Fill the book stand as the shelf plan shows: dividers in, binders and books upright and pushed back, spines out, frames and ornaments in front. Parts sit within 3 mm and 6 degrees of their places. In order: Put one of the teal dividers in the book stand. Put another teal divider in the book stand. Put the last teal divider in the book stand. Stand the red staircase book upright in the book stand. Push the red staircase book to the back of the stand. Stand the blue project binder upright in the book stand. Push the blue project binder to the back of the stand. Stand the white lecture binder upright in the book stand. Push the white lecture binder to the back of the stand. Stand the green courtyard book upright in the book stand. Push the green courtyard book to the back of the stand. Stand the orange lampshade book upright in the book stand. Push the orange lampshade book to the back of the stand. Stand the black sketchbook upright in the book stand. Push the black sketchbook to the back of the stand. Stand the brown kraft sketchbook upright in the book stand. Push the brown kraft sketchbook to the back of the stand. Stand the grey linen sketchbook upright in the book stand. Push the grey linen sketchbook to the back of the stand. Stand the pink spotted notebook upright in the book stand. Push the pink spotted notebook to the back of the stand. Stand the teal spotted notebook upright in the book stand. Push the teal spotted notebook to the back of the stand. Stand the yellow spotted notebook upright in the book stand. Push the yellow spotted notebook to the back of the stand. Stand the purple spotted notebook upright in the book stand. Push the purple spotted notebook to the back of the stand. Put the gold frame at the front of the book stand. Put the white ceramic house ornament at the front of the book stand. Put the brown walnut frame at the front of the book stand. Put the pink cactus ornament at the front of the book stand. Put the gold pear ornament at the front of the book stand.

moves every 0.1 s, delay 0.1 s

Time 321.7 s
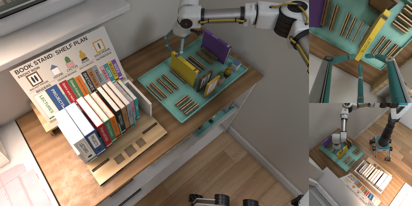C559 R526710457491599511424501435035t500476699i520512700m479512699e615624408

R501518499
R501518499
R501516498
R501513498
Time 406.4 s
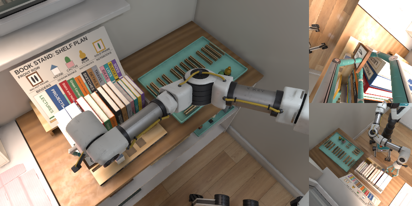C559 R442703319484598514438479575033t500501696i530517700m471518700e534646351

R500531504
R502522502502500500500
R501513500501500500500
R502508499
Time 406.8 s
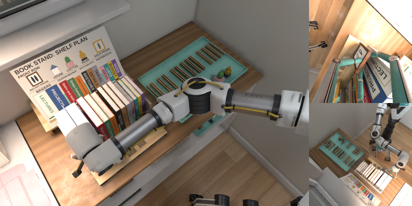C559 R441714321486598516438478575033t500501696i530517700m471518700e534650349

R501504499
R501501499
hold
hold
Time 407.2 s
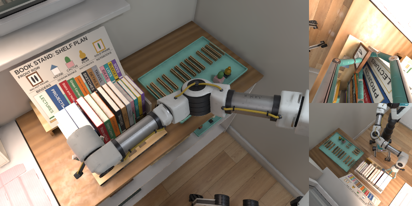C559 R441716321486598517438478575033t500501696i530517700m471518700e535651349

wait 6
R502500498501500501500
R502501498502500502500
R503502498503500502500
R503502498
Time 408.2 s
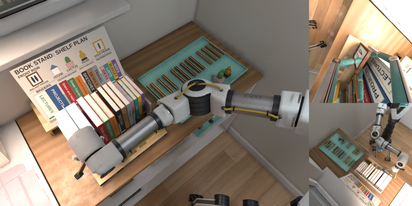C559 R442717321485597517438477575033t500501696i530517700m471518700e535651349

R502503498
R501503498
R501504499
R501505499
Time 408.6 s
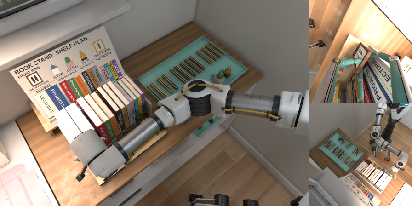C559 R442718321484597519438475575033t500501696i530517700m471518700e535652349

R501505499
R501505499
R501505499
R501504499
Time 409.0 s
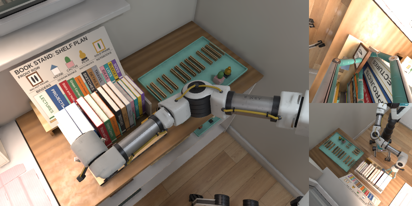C559 R442720321484597519438475575033t500501696i530517700m471518700e535654348

hold
hold
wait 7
Rt500490504i508505501m492505501
Ri509505501m491505501
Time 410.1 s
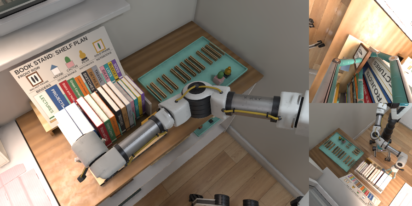C559 R442721321484597519438475575033t500501696i530518700m471518700e536654348

Rt500490503i509505501m491505501
Rt500493501i506503499m494504499
Rt500498500i503502499m496502499
Rt500502500m498500499
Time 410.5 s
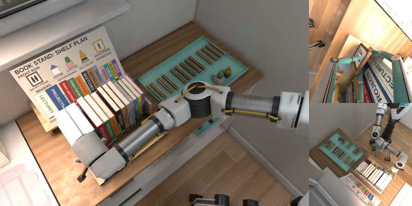C559 R442722321484597519438475575055t500489700i539523701m461523700e536654348

hold
hold
hold
R501492498
R502484499
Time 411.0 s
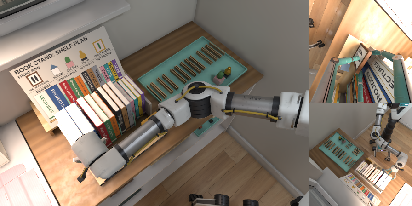C559 R442722321484597519438475575056t500491700i541524700m459523699e536654348

R506472503e501488511
R515466508e505487520
R529469518499500499500e516492535
R543476527e526498546
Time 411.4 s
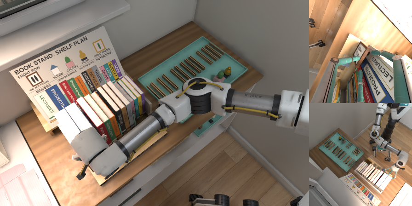C559 R443714322484597519438475574056t500491700i541524700m459523699e536651352

R552486534498500498500
R555491537498500498500
R556496538498500497500
R555497538498500497500
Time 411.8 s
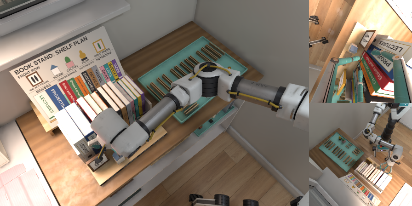C559 R459708332485597517438477575056t500491700i541524700m459523699e547651369

R555499538498500497500
R554499539498500497500e551494543
R554500540498500497500
R553500541498500497500
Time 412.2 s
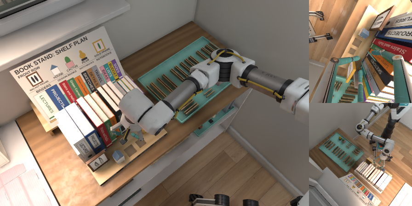C559 R478708346487598515437480575056t500491700i541524700m459523699e563652385

R553501541498500497500
R552501541498500498500
R552501542498500498500
R551500543498500498500
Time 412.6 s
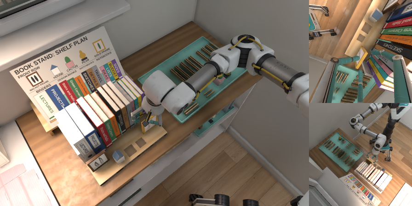C559 R496709361489599512437484576056t500491700i541524700m459523699e583648397

R550500544498500497500
R549500544
R549501545498500498500
R550501545498500498500
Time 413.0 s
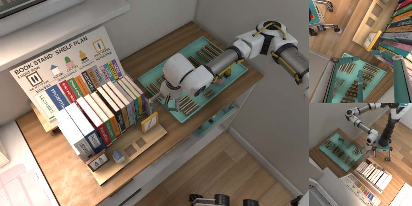C559 R513709376491599510436487576056t500491700i541524700m459523699e604639405

R550501545498500498500
R549501545498500498500
R548502545498500498500
R549502545498501498500
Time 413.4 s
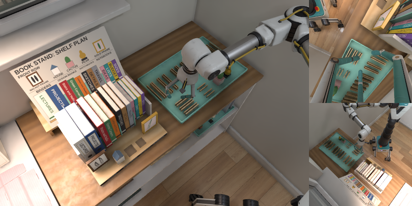C559 R533711394494600507436490576056t500491700i541524700m459523699e628623407

R549502545498501498500
R549502545498500498500e539469490
R549502545498500498500e535473489
R549503545e530477489
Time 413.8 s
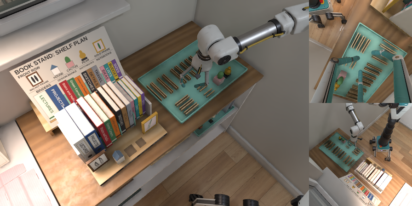C559 R549712410496600505436494576056t500491700i541524700m459523699e642611404

R549504545498500498500
R549505544
R548507543498500498500
R547508541
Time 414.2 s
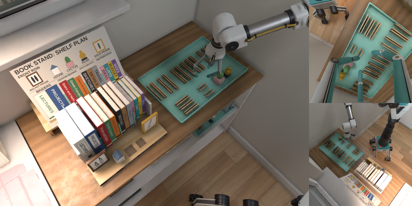C559 R564714424498600502436497577056t500491700i541524700m459523699e649606401

R541510535499500499500
R532510528499500499500
R522510519
R514509511
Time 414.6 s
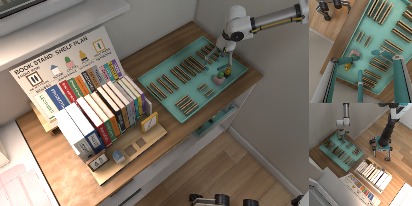C559 R578717437499600500436499577056t500491700i541524700m459523699e653602399

R508507506
R505505502
R503503501
hold
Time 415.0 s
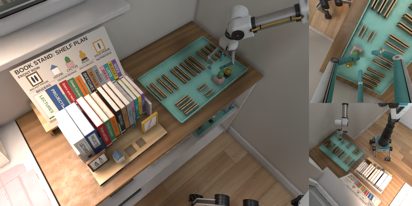C559 R582720441499600500436500577056t500491700i541524700m459523699e653602399

hold
hold
Rt500490499i490494499m512493500
Rt500488501i485491500m514492501
Rt500486501i486492500m513493500
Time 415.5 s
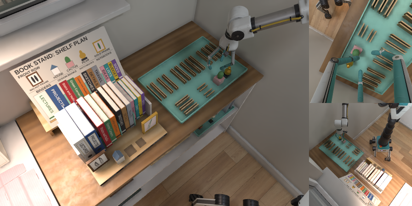C559 R583721441500600500436500577054t500488700i538522700m462521699e653602399

Rt500485501i487493500m513493500
Rt500486500i490494500m510494500
Rt500486500
Rt500485499
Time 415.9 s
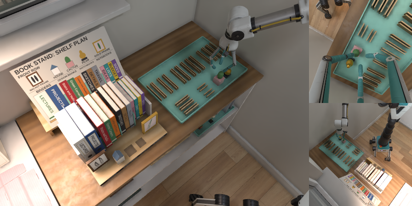C559 R583721441500600500436500577040t500467701i520512700m480511700e653602399

Rt500486499
Rt500491499
hold
hold
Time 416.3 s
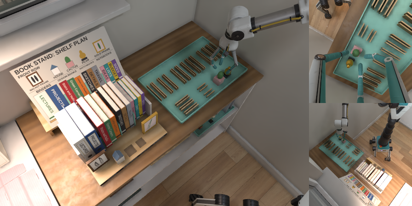C559 R583721441500600500436500577047t500450700i517510700m483510700e653602399

hold
R501504498500499500500
R501510498
R500517498
R500521499
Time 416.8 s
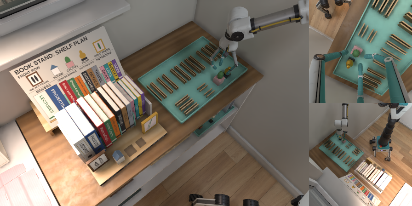C559 R583723441500600500435500576048t500449699i517510700m483510700e652603400

R500523499
R500523499
R501522499
R501522498
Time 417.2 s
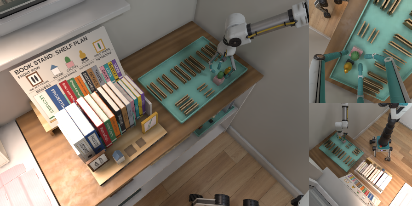C559 R582730441500600500435500576048t500449699i517510700m483510700e649605401

R501520499
R501518499
hold
R500505498
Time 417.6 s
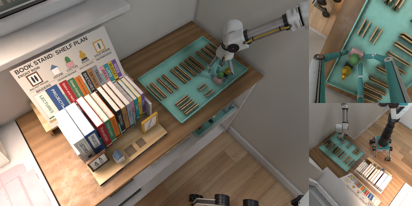C559 R583738441500600500435500576048t500449699i517510700m483510700e646608403

hold
hold
hold
Rt500511500i492496500m508496500
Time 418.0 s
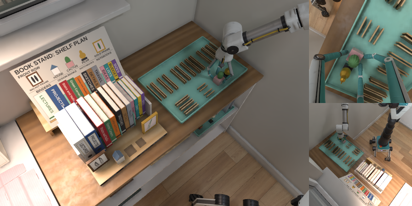C559 R583740441500600500435500576048t500449699i517510700m483510700e646609403

hold
hold
Rt500509500i496496499m505496499
Rt500512499i495494498m506494498
Rt500515499i494492498m507492497
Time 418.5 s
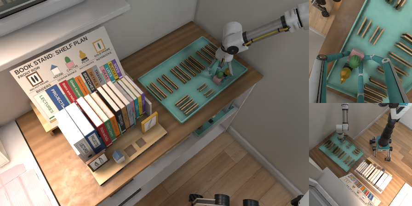C559 R583740441500600500435500576034t500457700i511508700m489508700e646609403

Rt500516498i493490497m507490496
Ri492488496m506489496
Ri492487495m506488496
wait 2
R501492499
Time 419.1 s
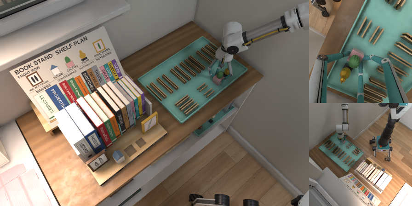C559 R583740441500600500435500576032t500457700i510507700m490507700e646609403

R501483499
R501469499e510494496
R499457498e514491494
R494448493e515490493
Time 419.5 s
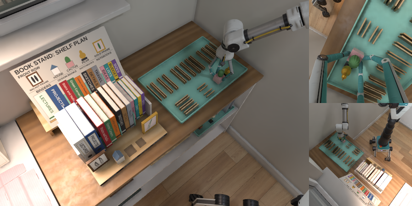C559 R583734441500600500435500576032t500457700i509507700m490507700e649606401

R486447487
R472460476
R460477465499499500500
R453492457
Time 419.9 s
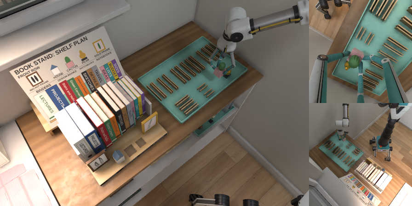C559 R578719438499600501435499576032t500457700i509507700m490507700e652603400

R452501454499498500500
R453504452499498501500
R455506451
R457506449499499501500
